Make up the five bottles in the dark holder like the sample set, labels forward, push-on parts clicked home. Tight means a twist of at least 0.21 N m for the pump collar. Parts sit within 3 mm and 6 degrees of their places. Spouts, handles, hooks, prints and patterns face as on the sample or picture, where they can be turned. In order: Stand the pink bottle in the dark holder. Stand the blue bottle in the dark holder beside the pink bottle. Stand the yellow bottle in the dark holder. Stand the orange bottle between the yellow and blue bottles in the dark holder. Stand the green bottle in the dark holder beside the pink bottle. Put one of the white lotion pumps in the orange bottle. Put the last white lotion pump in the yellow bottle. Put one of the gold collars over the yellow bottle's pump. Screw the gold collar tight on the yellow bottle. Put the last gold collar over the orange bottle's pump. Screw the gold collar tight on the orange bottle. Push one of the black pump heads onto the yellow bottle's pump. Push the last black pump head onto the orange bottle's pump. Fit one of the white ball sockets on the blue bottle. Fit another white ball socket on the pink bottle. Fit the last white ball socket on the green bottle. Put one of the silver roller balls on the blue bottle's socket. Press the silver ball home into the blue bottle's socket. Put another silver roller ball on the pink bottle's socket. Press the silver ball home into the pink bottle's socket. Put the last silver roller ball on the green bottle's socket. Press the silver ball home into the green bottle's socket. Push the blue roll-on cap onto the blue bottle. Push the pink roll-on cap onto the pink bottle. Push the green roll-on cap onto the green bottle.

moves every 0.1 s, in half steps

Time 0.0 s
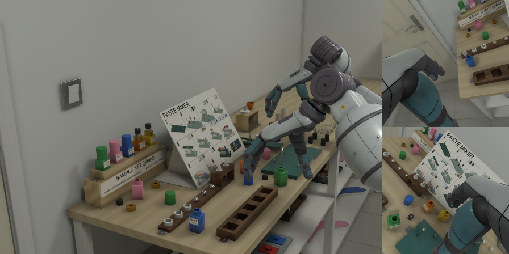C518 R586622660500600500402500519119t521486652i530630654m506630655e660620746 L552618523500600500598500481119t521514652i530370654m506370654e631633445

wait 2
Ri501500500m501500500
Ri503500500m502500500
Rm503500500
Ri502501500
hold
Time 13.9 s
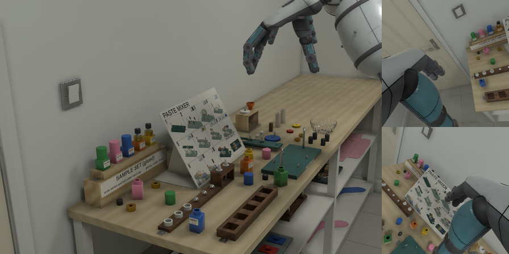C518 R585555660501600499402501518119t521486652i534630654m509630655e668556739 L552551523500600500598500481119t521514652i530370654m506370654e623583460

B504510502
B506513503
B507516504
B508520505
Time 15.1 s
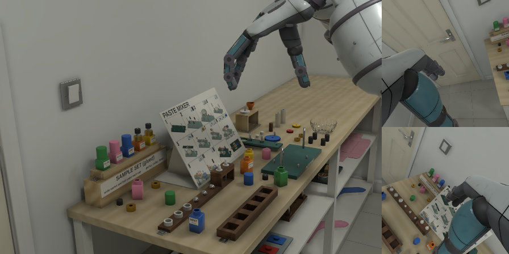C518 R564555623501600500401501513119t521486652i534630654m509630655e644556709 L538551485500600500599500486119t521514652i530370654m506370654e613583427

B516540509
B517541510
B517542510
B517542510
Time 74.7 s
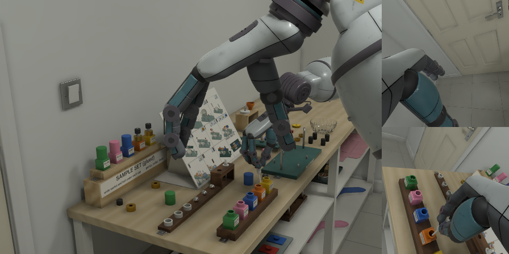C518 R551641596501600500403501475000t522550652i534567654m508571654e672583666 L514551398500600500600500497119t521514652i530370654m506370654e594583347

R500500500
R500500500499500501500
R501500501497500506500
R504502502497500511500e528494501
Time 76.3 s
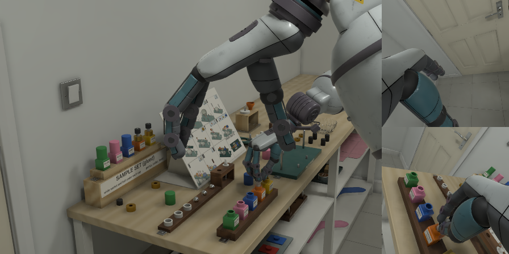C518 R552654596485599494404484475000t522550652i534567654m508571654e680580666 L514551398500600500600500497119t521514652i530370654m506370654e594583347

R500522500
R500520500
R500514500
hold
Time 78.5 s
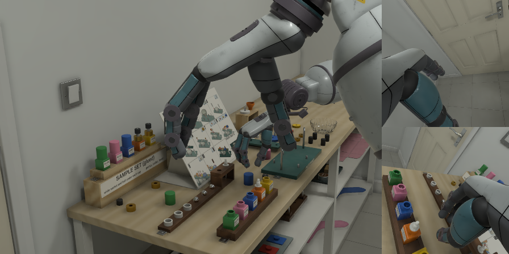C518 R545645611490599495404489475021t521537654i534579655m509579655e680580666 L514551398500600500600500497119t521514652i530370654m506370654e595582347

R443500608505500490500
R443506608505500490500
R446508605505500490500
R453512594503502492500
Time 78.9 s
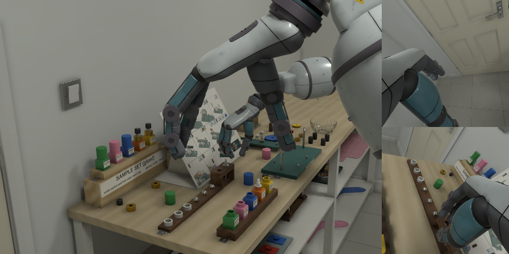C518 R534646633497600498403496474022t521537654i534579655m509579655e671583666 L514551398500600500600500497119t521514652i530370654m506370654e595582347

R459516577505502493500
R472520555
R484520533503500497500
R494514514
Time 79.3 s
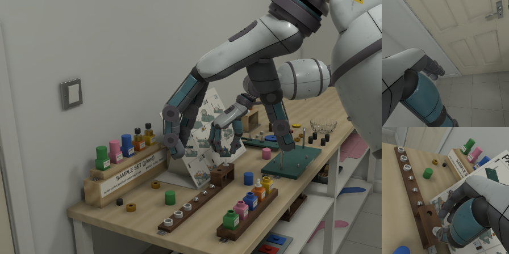C518 R528650645501600499403500475022t521537654i534579655m509579655e665587666 L514551398500600500600500497119t521514652i530370654m506370654e594582347

hold
hold
hold
R501516501501500501500
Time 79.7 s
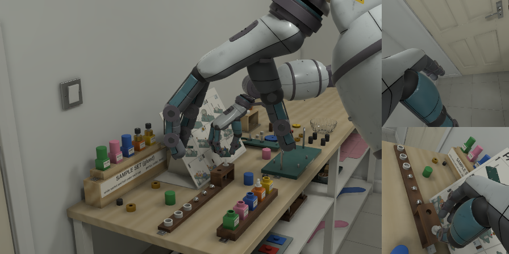C518 R528651646501600500403501475022t521537654i534579655m509579655e664587666 L514551398500600500600500497119t521514652i530370654m506370654e595582347

R501532501
R501540499
R500534500t500503500i500498500m500498500
R500526500t500507500i500495500m500494500
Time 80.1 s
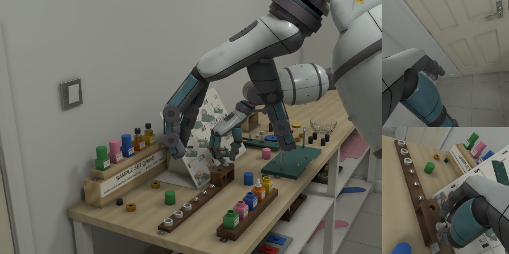C518 R528657646500600500403500475021t521537654i534579655m509579655e664588666 L514551398500600500600500497119t521514652i530370654m506370654e595582347

R500518500i500495500
Rt500506500i500495500m500494500
Rt500506500i500495500m500494500
Rt500506500i500495500m500495500
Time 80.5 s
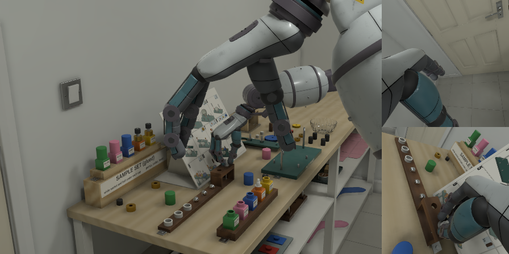C518 R528660646500600500403500475006t522546654i534572655m509571655e664588666 L514551398500600500600500497119t521514652i530370654m506370654e595582347

Rt500501500i500494500m500494500
Rt500500499i500494500m500500499
Rt500506498i499499499m500498499
Rt500512497i499499499m500497498
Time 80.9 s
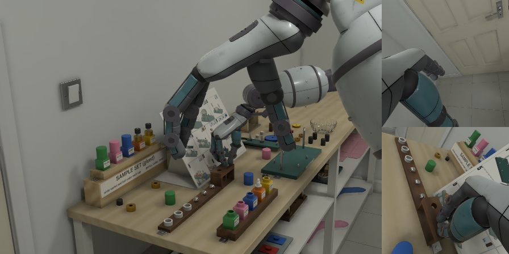C518 R528660646500600500403500475002t522546654i534567655m509569655e664588666 L514551398500600500600500497119t521514652i530370654m506370654e595582347

Rt501515496i499498498m499494498
Rt501511497m499495498
Ri499495498
R500498500
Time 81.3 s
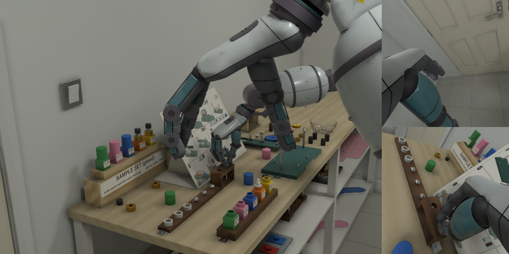C518 R528660646500600500403500475000t522549653i534569655m509568655e664588666 L514551398500600500600500497119t521514652i530370654m506370654e595582347

R500484500
R500466500
R500450500
R501442499
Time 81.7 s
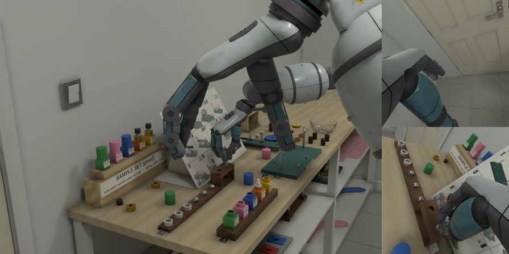C518 R528655646500600500403500475000t522549653i534569655m509568655e665587666 L514551398500600500600500497119t521514652i530370654m506370654e594582347

R501440499
R506440492
R526446472
R548452446
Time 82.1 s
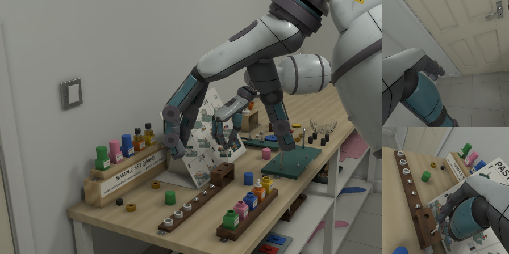C518 R530642644500600500403500475000t522550653i534569655m509568655e667585666 L514551398500600500600500497119t521514652i530370654m506370654e595582347

R569464424e559476503
R582476412t500510497i499494498m500495498e564478499
R587488408t501512496
R585494410t501513496m500494497
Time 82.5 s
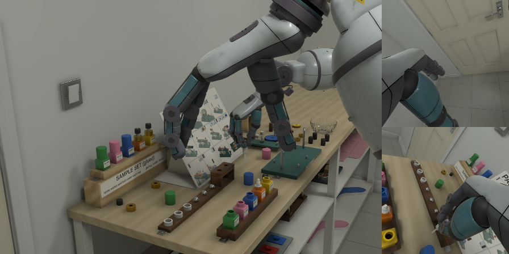C518 R545636627500600501403500475000t522551653i534569655m509567654e680580666 L514551398500600500600500497119t521514652i530370654m506370654e594583347

R578506416i498494498
R565516428
R545524451
R524526473
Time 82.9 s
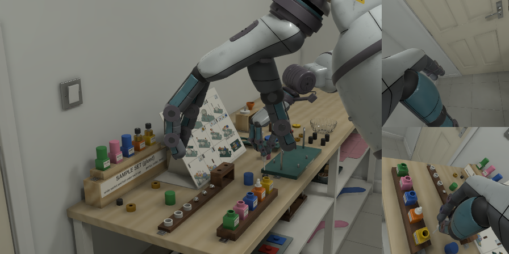C518 R559638612500600501403500475000t522552653i534570655m509566653e689576665 L514551398500600500600500497119t521514652i530370654m506370654e594583347

R508520490
Rt501508497i499495498m500498499
R500502500499500499500
hold
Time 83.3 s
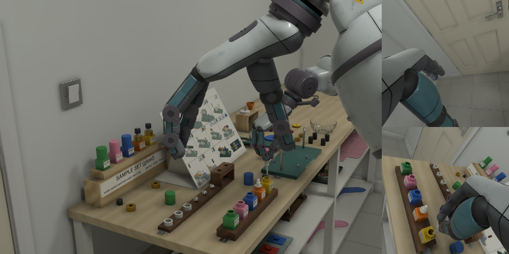C518 R560641611500600500403500475000t522552653i535570655m509566654e689575665 L514551398500600500600500497119t521514652i530370654m506370654e594583347

hold
R501500501496500504500
R503502503491500508500
R504504504490500509500
